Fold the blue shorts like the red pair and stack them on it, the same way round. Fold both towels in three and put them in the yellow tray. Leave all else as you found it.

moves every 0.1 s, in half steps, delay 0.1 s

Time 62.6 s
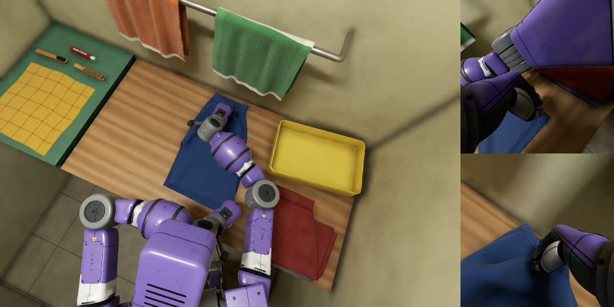C571 R507744379507598518539480590004t514537624i522556625m504556625r488557622e539705286 L514726272500600500431500427004t515463624i521444625m504443625r488443622e423686272

R504502509502500500500
hold
hold
hold
R499502496
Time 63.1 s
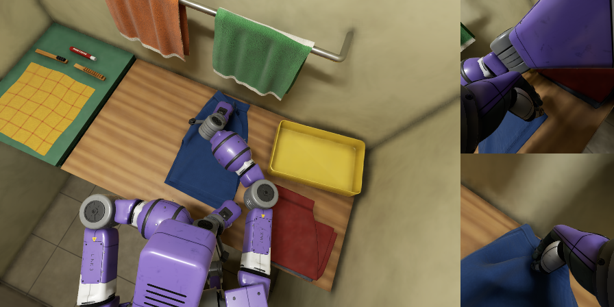C571 R507744380508598519539479590004t515537625i521556625m504556625r488557622e538705286 L514726272500600500431500427004t515463624i521444625m504443625r488443622e423686272

R496502493
R493502489
R490502486
R490502484i500499500
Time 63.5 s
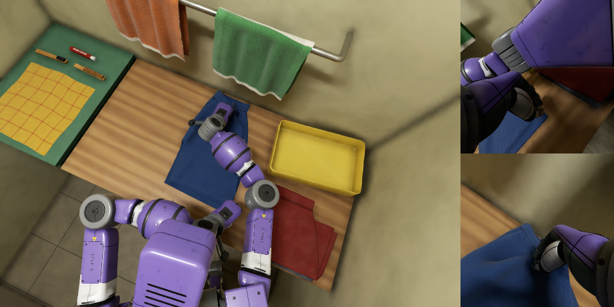C571 R506744378508598519539479590003t515538624i521557625m504557625r488557622e540705286 L514726272500600500431500427004t515463624i521444625m504443625r488443622e423686272

R489500482
R489500482t500499500
R489500482
R489500482e506494501
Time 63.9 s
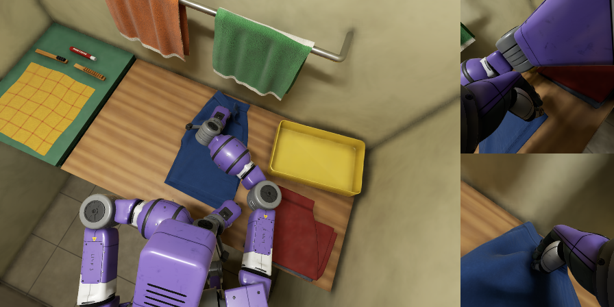C571 R504744374508598519539479590003t515538624i521556625m504557625r488557622e542706285 L514726272500600500431500427004t515463624i521444625m504443625r488443622e423686272

R489502480
R489500480
R489502480
R489500482
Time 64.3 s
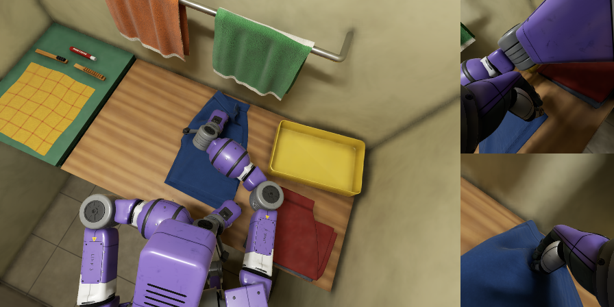C571 R501744370508598519539479590004t515538624i521556626m504557625r488557622e543706285 L514726272500600500431500427004t515463624i521444625m504443625r488443622e423686272

R490500484i501500500
R490500484
R490502486
R491502488
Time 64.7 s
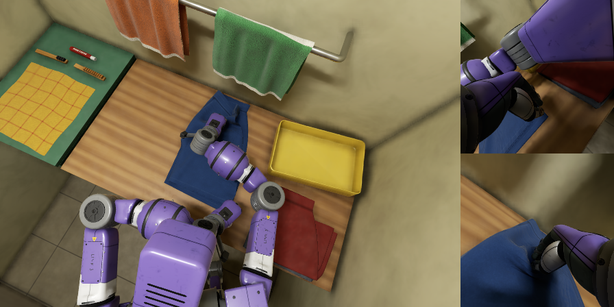C571 R499744366508598519539479590004t515538624i522557626m504557625r488557622e544706285 L514726272500600500431500427004t515463624i521444625m504443625r488443622e423686272

R493502489
hold
R500500498i499499499
Rt500499501
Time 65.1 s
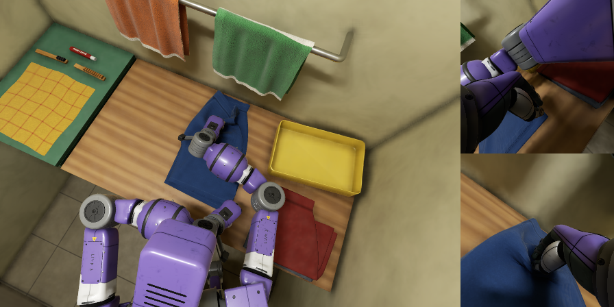C571 R498744364508598519539479590004t515538624i521557625m504557625r488557622e544707285 L514726272500600500431500427004t515463624i521444625m504443625r488443622e423686272

hold
R500498500t500496501i500502500m500502500r500503500
R500486500t500489500i500508500m500508500r500508500
R500472498t500482499i500514500m500513500r500509500
R501462498500498500500t500476498i500517500m500515500r500512500
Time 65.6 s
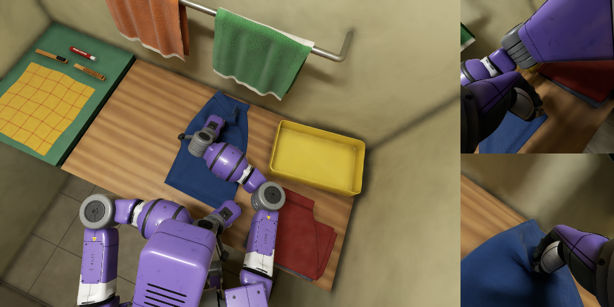C571 R498741364508598519539479590021t515528625i521564625m504564625r488564622e544705285 L514726272500600500431500427004t515463624i521444625m504443625r488443622e423686272

R504456499498496500500t500475497i500515500m500515500r500515500
R510456498497490503500t500490500
R517460496497484505500t500501501r500508500
R528462495498482507500e548480484
